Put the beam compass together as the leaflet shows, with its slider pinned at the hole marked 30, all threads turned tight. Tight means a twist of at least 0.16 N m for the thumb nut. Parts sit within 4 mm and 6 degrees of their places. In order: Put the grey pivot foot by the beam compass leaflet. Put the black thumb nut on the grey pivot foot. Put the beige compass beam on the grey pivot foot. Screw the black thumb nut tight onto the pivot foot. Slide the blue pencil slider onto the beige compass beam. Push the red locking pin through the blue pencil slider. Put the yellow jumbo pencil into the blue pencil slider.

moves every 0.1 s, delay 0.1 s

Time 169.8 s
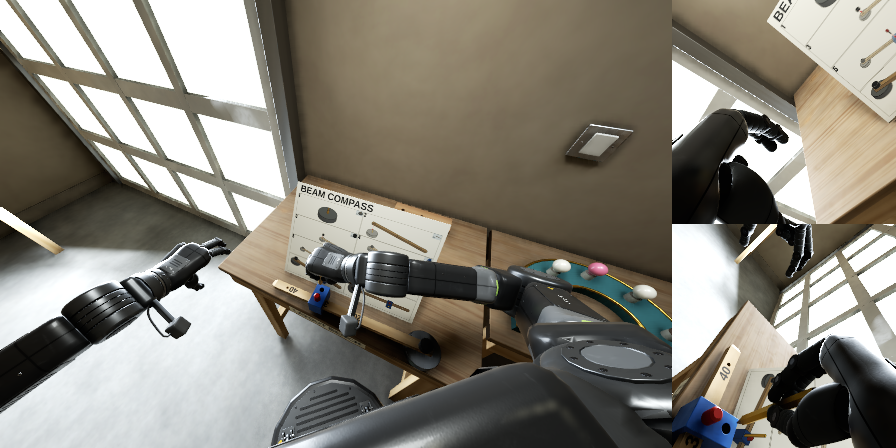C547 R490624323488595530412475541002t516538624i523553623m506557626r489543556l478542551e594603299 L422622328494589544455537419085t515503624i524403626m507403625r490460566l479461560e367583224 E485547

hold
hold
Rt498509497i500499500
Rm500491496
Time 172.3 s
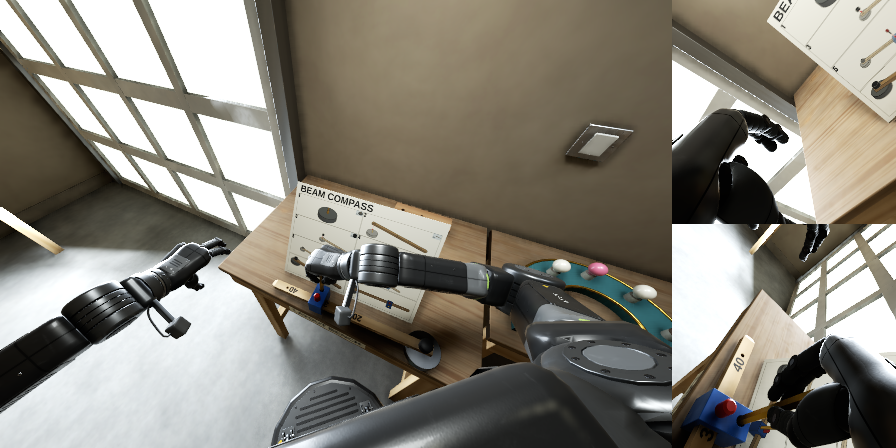C547 R489630324492598520412484544003t515538624i523555624m506557625r490543557l478541552e592603301 L422622328494589544455537419085t515503624i524403626m507403625r490460566l479461560e367583224 E485547

hold
R501503500
R502503499
R503502498500500500500t498505498m500494497
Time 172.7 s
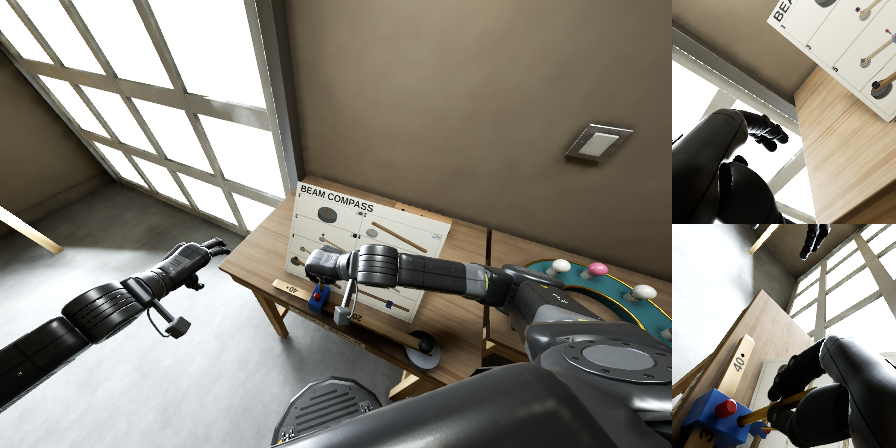C547 R489631324492598521412483544003t515538624i523555624m506557625r490543556l478542551e592603300 L422621328494589544455537419085t515503624i524403626m507403625r490460566l479461560e367583225 E485547

R503500496
R502500496
R502500496t499507498
R501500498499500500500t499509497i500499499m499493497
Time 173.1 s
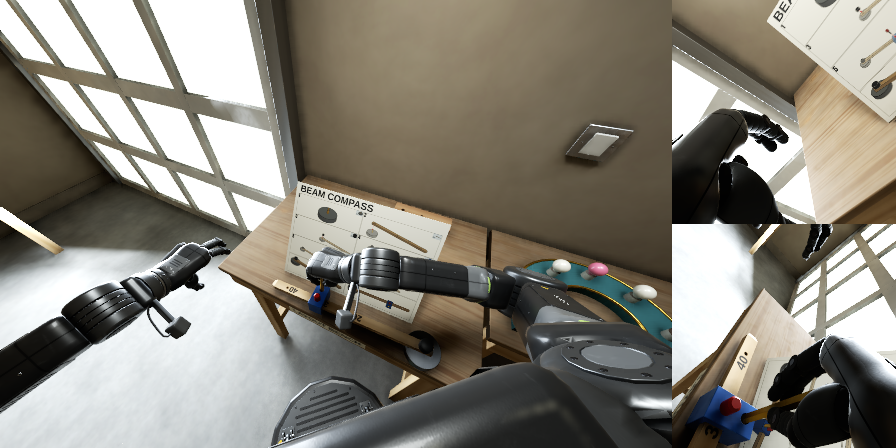C547 R490631323492597521412483544004t515537624i523555624m507557625r490543556l478542551e593604299 L422622328494589544455537419085t515503624i524403626m507403625r490460566l479461560e367583224 E485547

R500500501497500499500t500510497
R498500505495500498500
R497501508493500497500t500510497i500499500m499492497
R497501510492499497500t499511497
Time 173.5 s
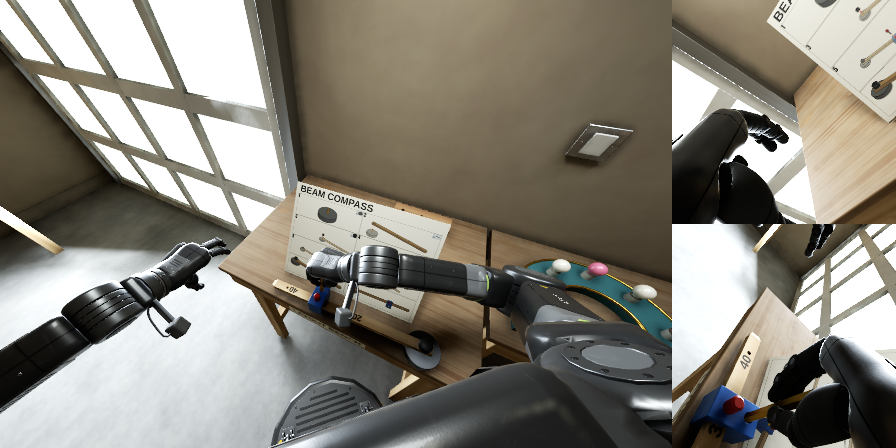C547 R490632324494599516411487545002t515538624i523553624m506557625r490543556l478542551e591603302 L422621328494589544455537419085t515503624i524403626m507403625r490460566l479461560e367583225 E485547

R497500510492499496500m500491496
R498500507494500497500t498509497m500492496
Rt498506498i500501500m500493496
R500499500499500500500t497504498m499494497
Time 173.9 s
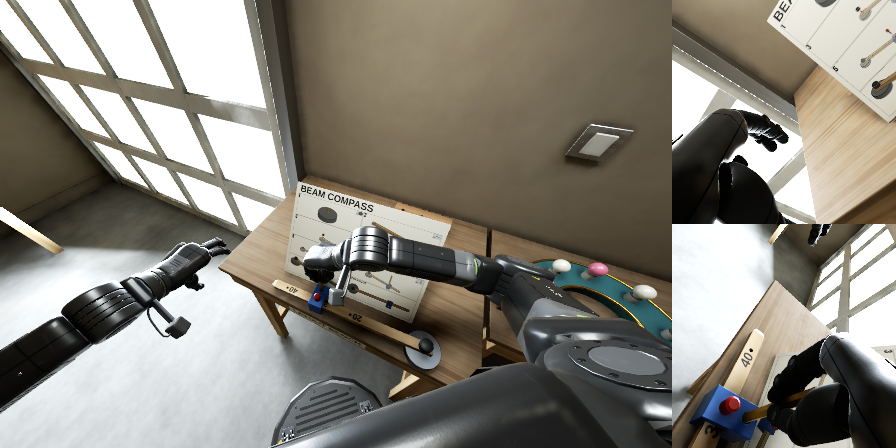C547 R489632326498600506411496545001t516539624i523553624m507557626r490543556l478542551e588601305 L422622328494589544455537419085t515503624i524403626m507403625r490460566l479461560e367583224 E485547

Rt498503499i500502501
R501499500i500502501m500495498r500499501l501499501
R501500500t499507498i500501500m500494497
R501503500499500501500i500499500
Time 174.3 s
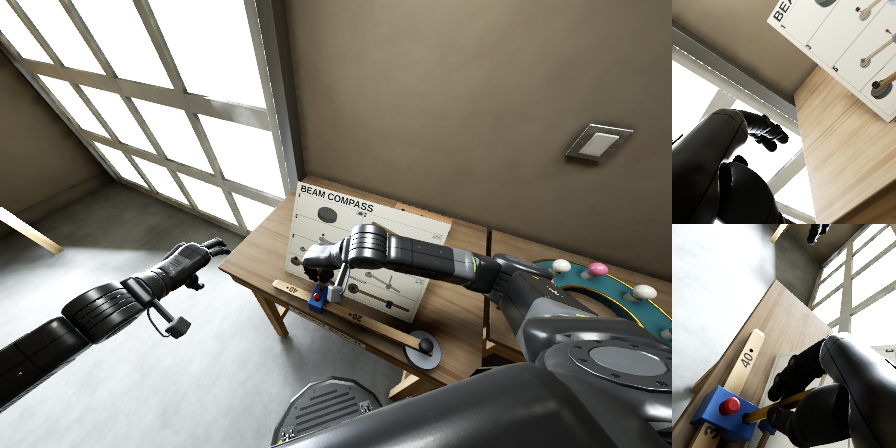C547 R488632327498600506411496545004t515537624i523555625m506557625r490542557l478541552e588601305 L422622328494589544455537419085t515503624i524403626m507403625r490460566l479461560e367583224 E485547

R502507500t499506498m500494498
R502510500
R501511500499499500500i500501500
R501510500t498504499m499495498
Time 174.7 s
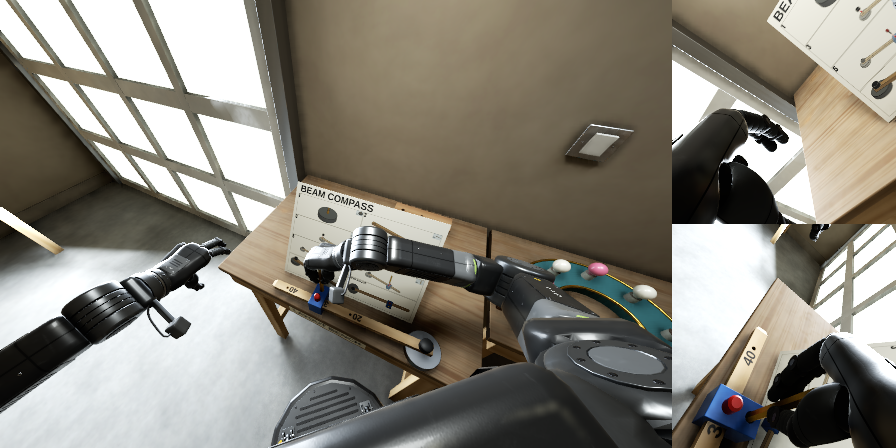C547 R489635327497600505411496545003t515537624i523554625m507557626r490542557l479541552e589602304 L422622328494589544455537419085t515503624i524403626m507403625r490460566l479461560e367583224 E485547

R501508500t498503499i500502500r500500501l500500501
R501505500t499503499m499496498r500500502
Rt499504499m500496498l500499502
Rt500506498
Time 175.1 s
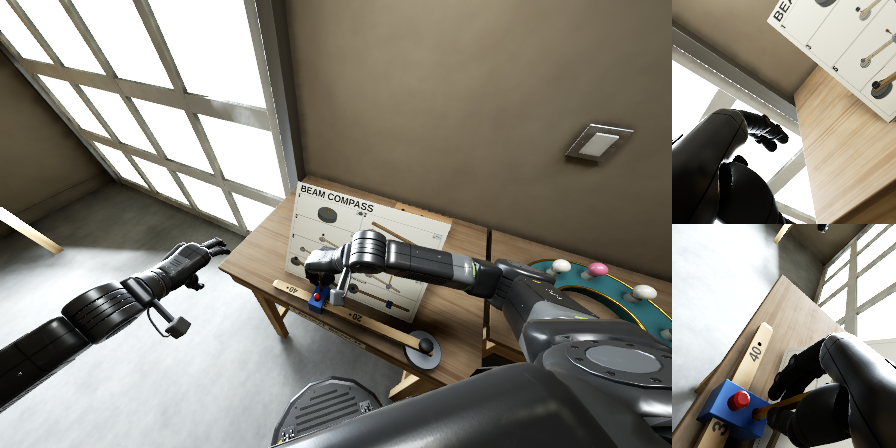C547 R489638327497600504410496544005t515537624i523556624m506557625r490542559l478541553e589603303 L422622328494589544455537419085t515503624i524403626m507403625r490460566l479461560e367583224 E485547

Rt500508498i500498500m500495498l501500500
Rr500500498l500501499
Rt500503499i500499500m500497499r500500499
Rt500499500i500501500m500499500r500500501l500499500
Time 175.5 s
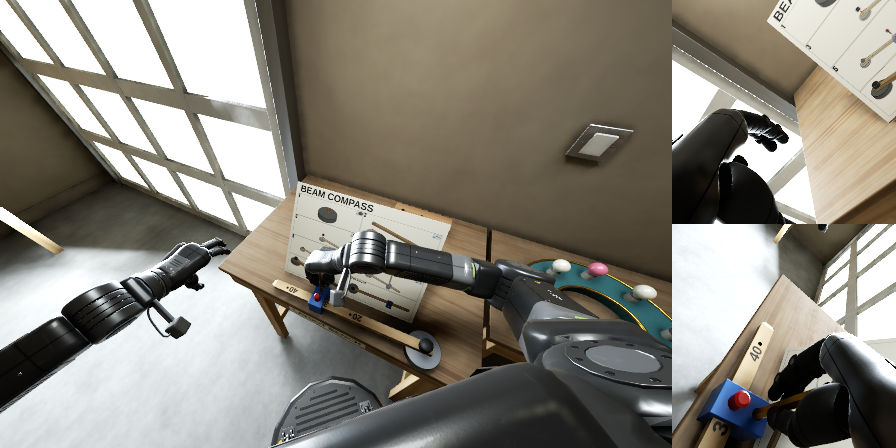C547 R489638327497600504410496544003t515538624i523554625m506557626r490542558l478541553e589603303 L422622328494589544455537419085t515503624i524403626m507403625r490460566l479461560e367583224 E485547

Rt499498500i500503500m500501500r500500501l500499501
Rt499498500i500504500m500502500
Rt499498500i500504500m500502500
Rt500497500i500504500m500503500
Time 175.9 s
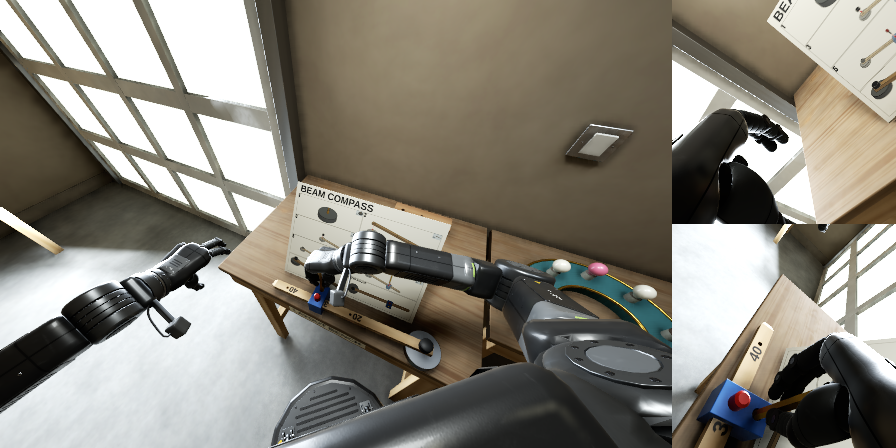C547 R489638327497600504410496544008t515535625i523557624m506559626r490542559l478540554e589603303 L422622328494589544455537419085t515503624i524403626m507403625r490460566l479461560e367583224 E485547

Rt500492500i500509501m500508500r500500502l501500502
Rt500490500i500510501m500510500r500499504l501499503
Rt500492500r500499504
Ri501503500r500498503l501499503
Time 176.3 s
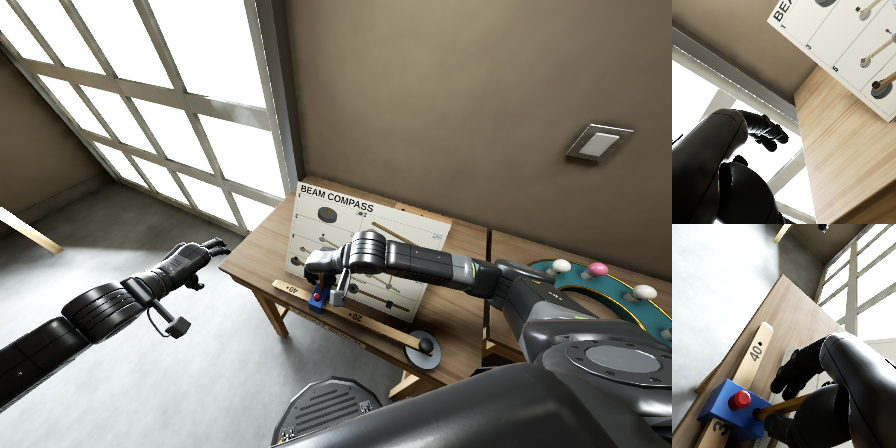C547 R489638327497600504410496544025t515527625i523567625m506567626r490541562l479539556e589603303 L422622328494589544455537419085t515503624i524403626m507403625r490460566l479461560e367583224 E485547

Rr500499503l500500502
Rr500500502
Ri500501500r500500502l500500501
hold
R501495499t500496500i500505500m500504499e501496503
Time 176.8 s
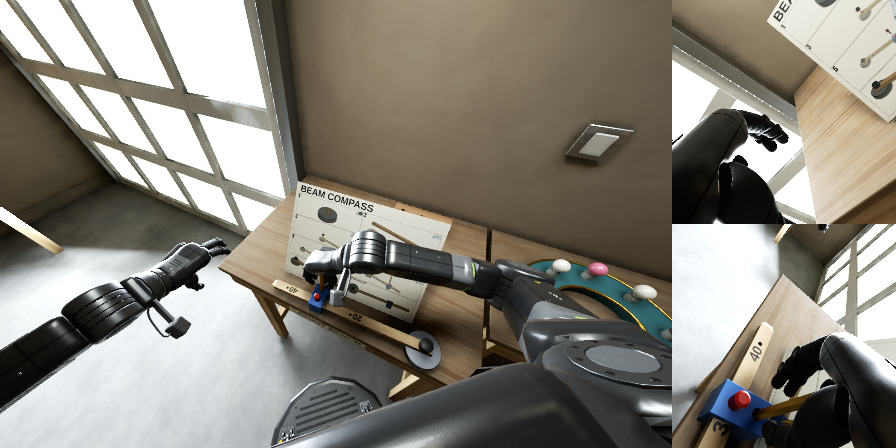C547 R489638327497600504410496544030t515524625i524569625m506569626r490540566l479539559e589603303 L422622328494589544455537419085t515503624i524403626m507403625r490460566l479461560e367583224 E485547

R501488499t500493500i500507500m500507499l500500501e500493506
R501477501t500496500i500504500m500504500
R501466502500500501500t500493500i500506500m500507500
R504458505498498502500
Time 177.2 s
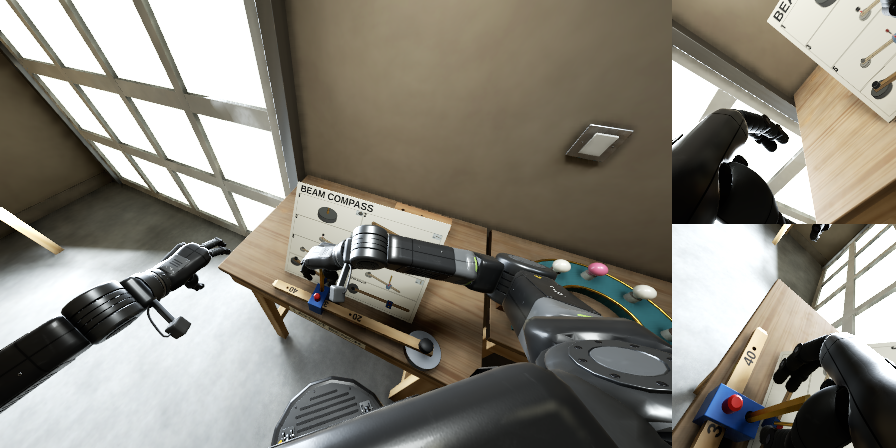C547 R489630327497600504410495544042t514518625i524575625m506575625r490540566l478539560e589599306 L422622328494589544455537419085t515503624i524403626m507403625r490460566l479461560e367583224 E485547

R509454509496496502500m500504500
R517457504499497505500
R524465490506501510500
R525476479509504512500
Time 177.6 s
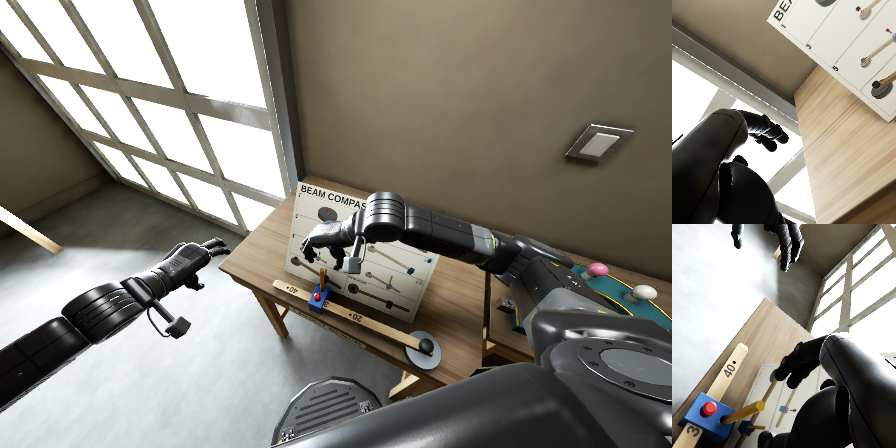C547 R495613327489599505410488542050t514514625i524579625m506579625r490540566l478539560e597591306 L422622328494590544455537419085t515503624i524403626m507403625r490460566l479461560e368583224 E485547

R519486478508503510500
R510493485505502506500
R503497494
R500499499500500501500
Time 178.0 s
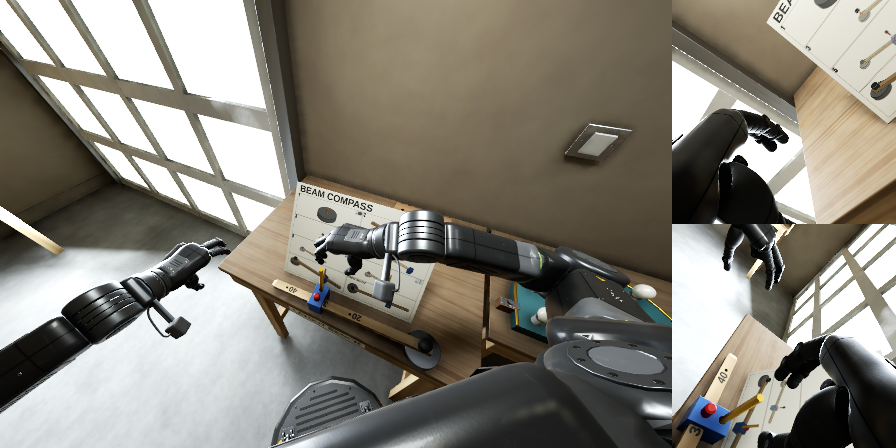C547 R499609322480597514413476543050t514514625i524579625m506579625r490540566l478539560e605590300 L422621328494589544455537419085t515503624i524403626m507403625r490460566l479461560e367583225 E485547

hold
hold
hold
hold
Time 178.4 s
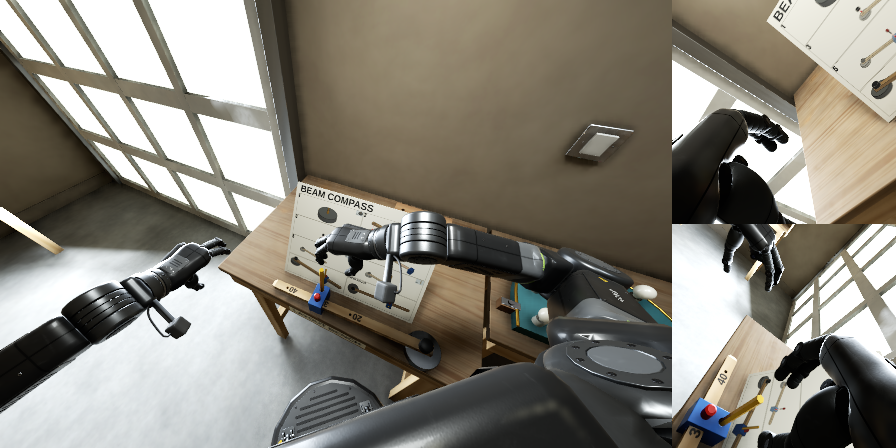C547 R499609322479597513413476543050t514514625i524579625m506579625r490540566l478539560e606590299 L422622328494589544455537419085t515503624i524403626m507403625r490460566l479461560e367583224 E485547

R500500500
R500501500
hold
hold
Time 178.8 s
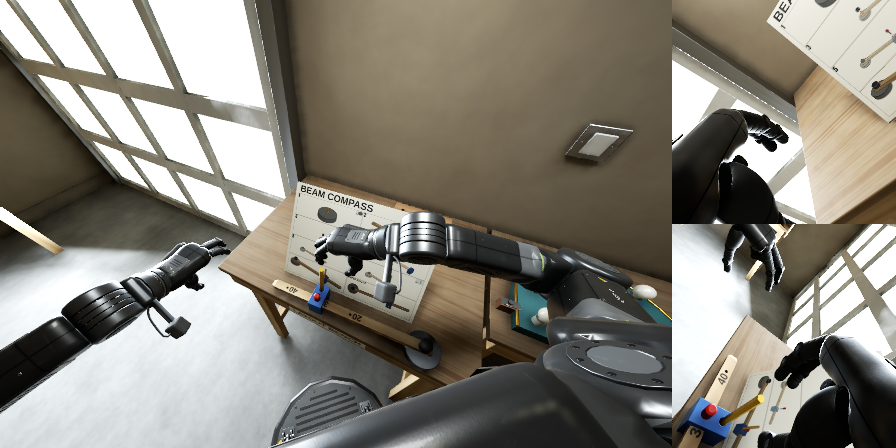C547 R499610322479597513413476543050t514514625i524579625m506579625r490540566l478539560e606590299 L422622328494589544455537419085t515503624i524403626m507403625r490460566l479461560e367583224 E485547

hold
hold
hold
hold
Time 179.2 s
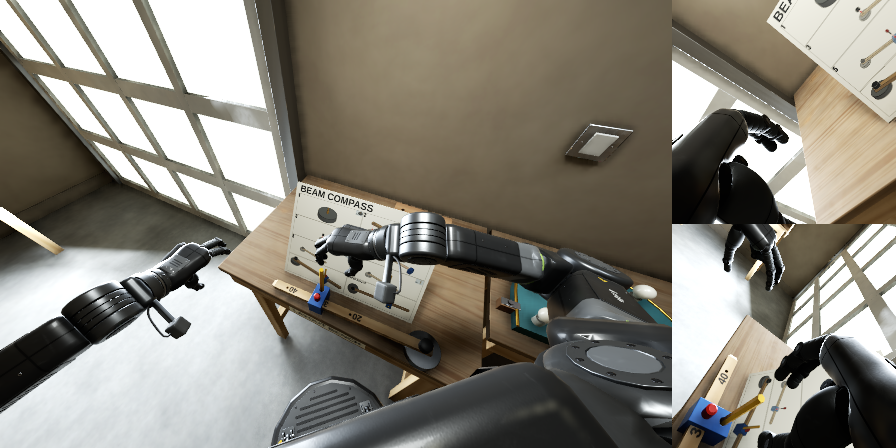C547 R499610322479597513413476543050t514514625i524579625m506579625r490540566l478539560e606590299 L422621328494589544455537419085t515503624i524403626m507403625r490460566l479461560e367583224 E485547

hold
hold
hold
hold
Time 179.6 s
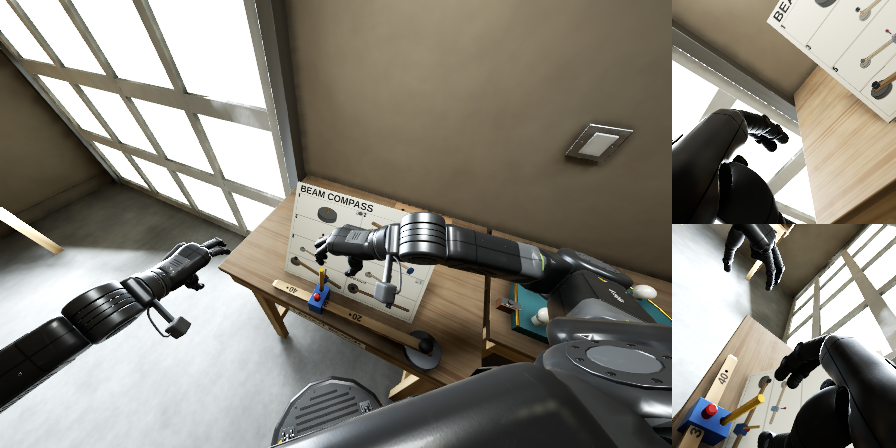C547 R499610322480597513413476543050t514514625i524579625m506579625r490540566l478539560e606590299 L422622328494589544455537419085t515503624i524403626m507403625r490460566l479461560e367583224 E485547

done
